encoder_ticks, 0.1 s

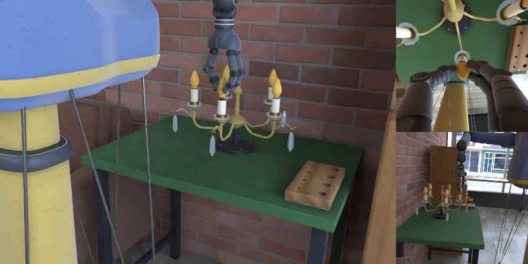R joints 101 33 -114 129 -71 -4 -81, 555 -121 264, 0 -1 -100, -10 -100 1, 21, tips 0 -23 177, 15 20 178, -15 21 179. Torso joints 850. Base. Camera -544 -728 520, 80 51 -32, 54 -84 2
3195,2424,746,3516,1242,1999,1125,21,0,-23,177,15,20,178,-15,21,179,850,0,0,2048

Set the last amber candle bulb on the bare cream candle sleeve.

3187,2424,753,3513,1232,1995,1414,6,0,-14,174,15,14,176,-15,12,176,850,0,0,2048
